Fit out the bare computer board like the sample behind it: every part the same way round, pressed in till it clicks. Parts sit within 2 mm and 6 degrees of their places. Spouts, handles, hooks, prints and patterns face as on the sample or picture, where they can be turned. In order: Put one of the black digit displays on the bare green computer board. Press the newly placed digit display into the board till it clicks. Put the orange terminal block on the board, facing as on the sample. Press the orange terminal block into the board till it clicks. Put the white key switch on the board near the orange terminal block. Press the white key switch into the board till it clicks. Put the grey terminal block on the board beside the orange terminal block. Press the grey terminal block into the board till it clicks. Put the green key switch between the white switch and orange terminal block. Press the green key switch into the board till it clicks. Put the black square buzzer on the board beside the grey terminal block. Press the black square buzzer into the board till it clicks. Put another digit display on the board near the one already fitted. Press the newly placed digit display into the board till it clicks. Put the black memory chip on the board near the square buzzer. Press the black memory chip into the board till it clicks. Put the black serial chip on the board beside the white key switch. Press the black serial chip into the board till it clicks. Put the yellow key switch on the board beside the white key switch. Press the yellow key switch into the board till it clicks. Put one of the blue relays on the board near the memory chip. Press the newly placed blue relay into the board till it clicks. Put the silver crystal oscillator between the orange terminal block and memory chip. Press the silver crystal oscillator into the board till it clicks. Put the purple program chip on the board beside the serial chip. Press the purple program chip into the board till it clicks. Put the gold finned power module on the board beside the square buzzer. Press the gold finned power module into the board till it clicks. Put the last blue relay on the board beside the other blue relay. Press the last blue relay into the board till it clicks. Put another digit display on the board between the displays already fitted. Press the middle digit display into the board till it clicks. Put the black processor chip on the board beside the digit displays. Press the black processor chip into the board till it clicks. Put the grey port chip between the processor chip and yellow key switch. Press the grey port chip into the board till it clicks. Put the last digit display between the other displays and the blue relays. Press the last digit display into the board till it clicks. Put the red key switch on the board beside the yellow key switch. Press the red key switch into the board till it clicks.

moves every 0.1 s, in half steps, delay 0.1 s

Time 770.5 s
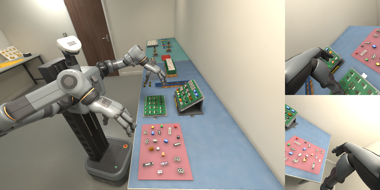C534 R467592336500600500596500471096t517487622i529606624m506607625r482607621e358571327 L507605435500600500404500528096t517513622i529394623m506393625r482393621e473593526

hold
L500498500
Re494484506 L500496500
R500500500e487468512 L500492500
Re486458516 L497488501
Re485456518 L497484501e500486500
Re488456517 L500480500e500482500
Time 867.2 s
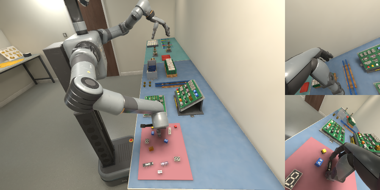C534 R507662384501600500516500599023t517519624i526572625m506544574r487540566e450552332 L527549505500600500403500477096t517513622i529394623m506393625r482393621e451537567

Rt500505500i499493500
Rt500505500i499493500
Rt500501500i500496499
Rt500503499i499494498m500500499r500500499
Rm500500497r500500498
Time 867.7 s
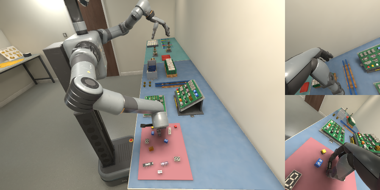C534 R507662384501600500516499599016t517524624i525568626m506544574r487540566e450552332 L526549505500600500403500477096t517513622i529394623m506393625r482393621e451537567

Rt501505499i500494499r500500497
Rm500500497
hold
R501500498r500501499
R501496498
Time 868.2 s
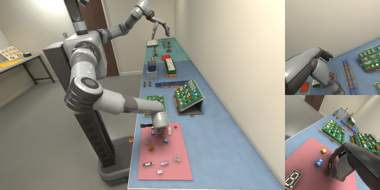C534 R507662384501600500516500599016t516523624i525567625m506544571r487540563e450552332 L526549505500600500403500477096t517513622i529394623m506393625r482393621e451537567

R501486498
R500474500500498500500
R497464508500490500500
R497458516500480500500
R494464530500466500500
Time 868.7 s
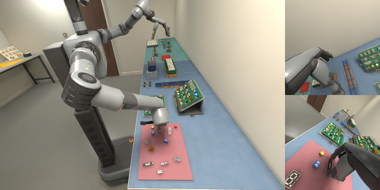C534 R507656384501600500511500599016t516523624i525566625m506544570r487541563e450548331 L527549505500600500403500477096t517513622i529394623m506393625r482393621e451537567

R494476540499452502500
R494486547499444502500
R495490551500440500500e533538516
R492492552500438500500
R492494552499438502500
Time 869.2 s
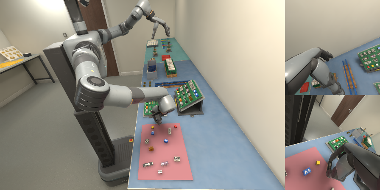C534 R505651396501600500463500593016t516523624i525566625m506544570r487541563e455553334 L527550505500600500403500477096t517513622i529394623m506393625r482393621e451537567

R493496550499438502500
R493498550500438500500
R493498550500438500500
R492498552500438500500
R492500552500438500500
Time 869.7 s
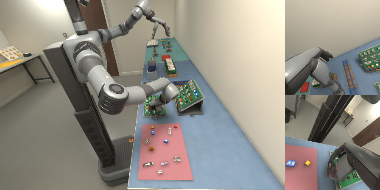C534 R503650410500600500417500555016t516523624i525566625m506544570r487541563e467565343 L527549505500600500403500477096t517513622i529394623m506393625r482393621e451537567

R493500550500440500500
R493500550500440500500e548524557
R492500552500438500500e547520561
R492500552500438500500e542520561
R492500552500438500500e540518563
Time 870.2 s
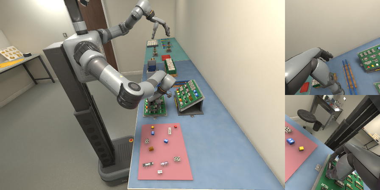C534 R502650425500600500400500499016t516523624i525566625m506544570r487541563e479573357 L527549505500600500403500477096t517513622i529394623m506393625r482393621e451537567

R493500550498438499500
R493500550498440499500e540500567
R492500552500440500500e550476570
R492502552500438500500e549466572
R493502550500438500500e542466574
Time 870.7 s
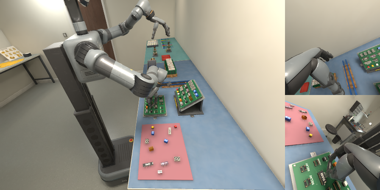C534 R500650439500600500417500444016t516523624i525566625m506544570r487541563e491574376 L527549505500600500403500477096t517513622i529394623m506393625r482393621e452537567

R491502550500440500500e536466578
R491504550500442500500e527470573
R492508548502444501500e520474571
R494510540502452501500e514476562
R496512530501464498500e507486547
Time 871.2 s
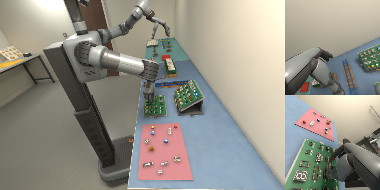C534 R498652452500600500460500408016t516523624i525566625m506544570r487541563e500566396 L527549505500600500403500477096t517513622i529394623m506393625r482393621e451537567

R498518516501478498500
R498520506
R497514501
R500506500500500500500
hold
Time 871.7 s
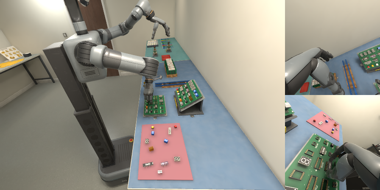C534 R497655456500600500473500404016t516523624i525566625m506544570r487541563e500565404 L527549505500600500403500477096t517513622i529394623m506393625r482393621e451537567

hold
R499502497
R499506496502500501500
R499506496
R499506497
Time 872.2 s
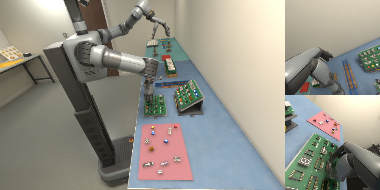C534 R497656455500600500473500404016t516523624i525566625m506544570r487541563e500566403 L527550505500600500403500477096t517513622i529394623m506393625r482393621e451537567

R500506500
R500508500
hold
hold
hold
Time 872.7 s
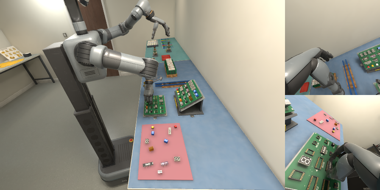C534 R497658455500600501474501404016t516523624i525566625m506544570r487541563e500566403 L526549505500600500403500477096t517513622i529394623m506393625r482393621e451537567

hold
R500496500
R500492500
R501494498504500501500
R503496499508498503500
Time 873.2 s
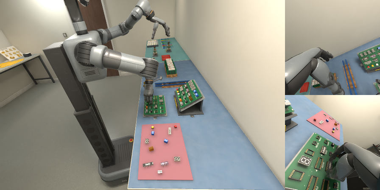C534 R497657455500600501474501404016t516523624i525566625m506544570r487541563e500566403 L527550505500600500403500477096t517513622i529394623m506393625r482393621e451537567

hold
hold
hold
hold
R500500500501500503500
R498500499503500503500
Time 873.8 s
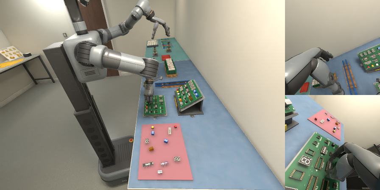C534 R497657455499600504474503403016t516523624i525566625m506544570r487541563e500565401 L527549505500600500403500477096t517513622i529394623m506393625r482393621e451537567

R499502497
R499504497
R500506500
R499506502
R500504500
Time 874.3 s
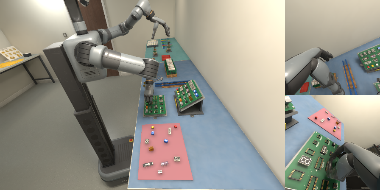C534 R497657455497600505474504403016t516523624i525566625m506544570r487541563e500566401 L527549505500600500403500477096t517513622i529394623m506393625r482393621e451537567

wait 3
Rt502504500i500496499
Rt501501500i500499500
Rt500499500i500501500
R500500500t500499500i500501500
R500498500t500498500i500502500
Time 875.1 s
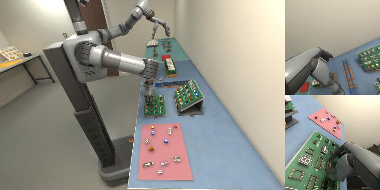C534 R497658455498600505474504403017t516522624i525567626m506544570r487541563e500566401 L527549505500600500403500477096t517513622i529394623m506393625r482393621e451537567

Rt500498500i500503500
R500494500t500495500i501506500m500500501r500500501
R499488502t500498500m500500502r500500502
R500488506t501500500m500500503r500499503
R500492513498500499500i500500499m500500503
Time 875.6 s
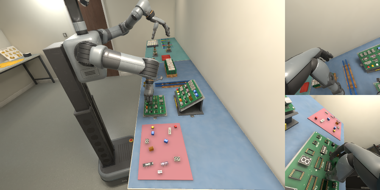C534 R497656455498600505474504403024t516518624i526573626m506544572r487541564e500565400 L527549505500600500403500477096t517513622i529394623m506393625r482393621e451537567

R500496523494500498500r500500502
R502498530493498495500t500501500r500500501
R501500528495498496500m500500501
R499502521497500497500
R499506510498500499500
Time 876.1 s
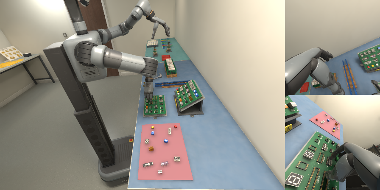C534 R498655461500600501475501403022t517520624i526572625m506544574r487540566e500566408 L527550505500600500403500477096t517513622i529394623m506393625r482393621e451537567

R500514500
R499520497
R499528497i500501501
R501528498
hold
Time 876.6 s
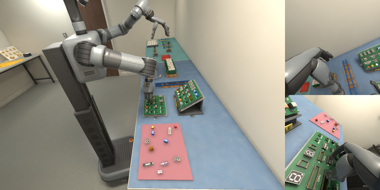C534 R497656462501600498475499403021t517520624i526570624m506544575r487540567e499567410 L526549505500600500403500477096t517513622i529394623m506393625r482393621e451537567

Ri500503502
Ri500504503
R501522498
R501512498i501505503
R501498496t500504500i500500501
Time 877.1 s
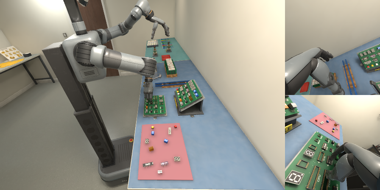C534 R497656462501600498475498403021t517520624i526570625m506544575r487540567e499568411 L526549505500600500403500477096t517513622i529394623m506393625r482393621e451537567

R500484481506506502500t500506500i500496500
R499470460504514501500t500506500
R498468427502524501500t500502500i500494499
R497478399500534500500t500505499i499493498m500500499r500500499e503470399
R497490380500540500500t500502500i500499500m500499500r500500501
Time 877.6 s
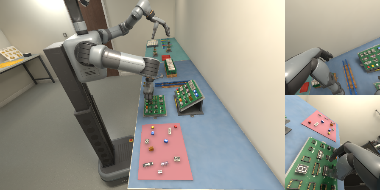C534 R497651450500600500462500407012t517525624i525565625m506544575r487540567e501564399 L527549505500600500403500477096t517513622i529394623m506393625r482393621e451537567

R497496374500542500500i500502500m500500501r500500501
R496500372499542502500m500500501
R496502372499542502500
R497504376500542500500
R497508382500540500500
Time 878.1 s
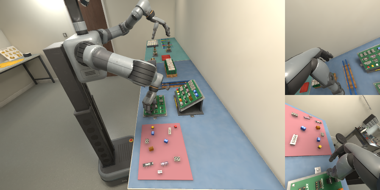C534 R497650416500600501429501430011t517527624i525565625m506544575r487540567e493556367 L527549505500600500403500477096t517513622i529394623m506393625r482393621e451537567

R499516400499534502500e459472441
R500524422497528501500
R502526452498516499500
R500524477500508500500
hold
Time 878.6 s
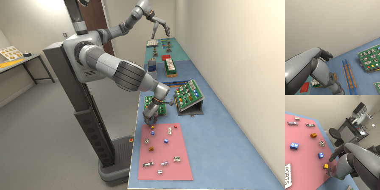C534 R496655394500600500414500450011t517527624i525565625m506544575r487540567e483550352 L527549505500600500403500477096t517513622i529394623m506393625r482393621e451537567

R498504499
hold
hold
R500506500
R500512500
